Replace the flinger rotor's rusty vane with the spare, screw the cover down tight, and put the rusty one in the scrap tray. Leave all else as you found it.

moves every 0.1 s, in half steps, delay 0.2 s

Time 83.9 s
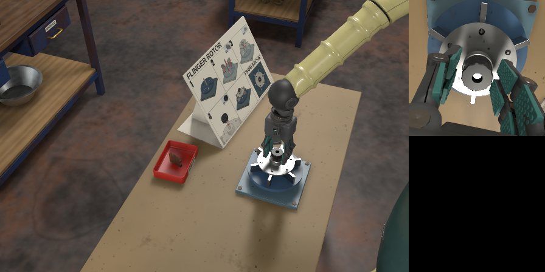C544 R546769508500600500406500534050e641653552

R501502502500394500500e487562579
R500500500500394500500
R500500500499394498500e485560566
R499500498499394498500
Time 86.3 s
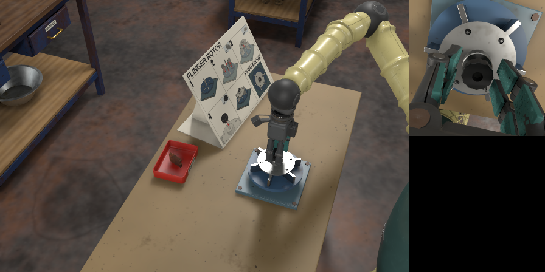C544 R546769509500600500521500598050e625712600

R499500498500394500500e489532509
R499500498500418500500
R500500500499460498500
hold
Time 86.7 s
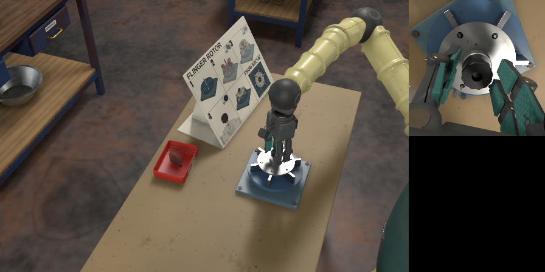C544 R546769508500600500446500584050e622718601

R500500500500500500500
R499500498500500500460
R499500498500500500460
R500500500500500500460
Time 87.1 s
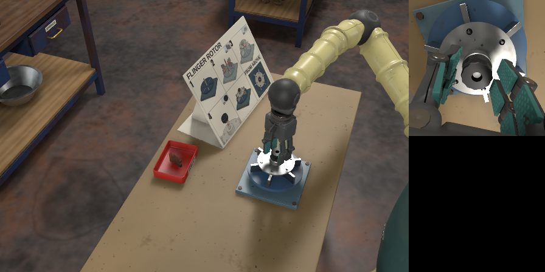C544 R546769509500600500437500578050e622719601

R500500500501500502490
R500500500500526500490
R500500500500568500490e507484496
R500500500501596502500
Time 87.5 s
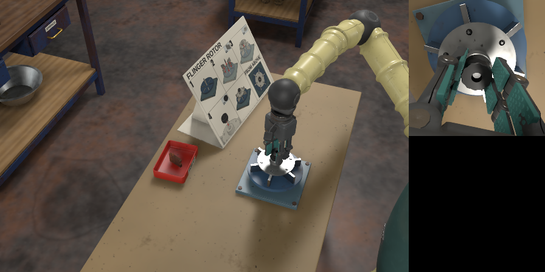C544 R546769509500600500439500579035e622718601

R502500499500606500500e511470491
R502500499502608499500
R501500497502608499500e508470491
R501500497502606499500
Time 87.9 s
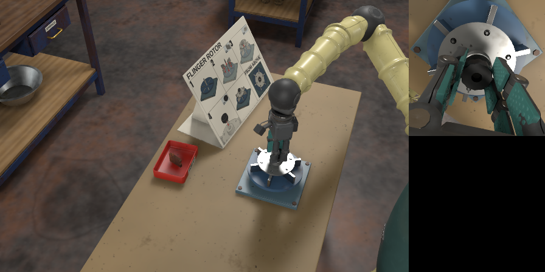C544 R546769509500600500506500600035e625711600

R501500497502606499500e509466488
R501500497502608499500
R501500497500608500500e510466485
R501500497500606500500
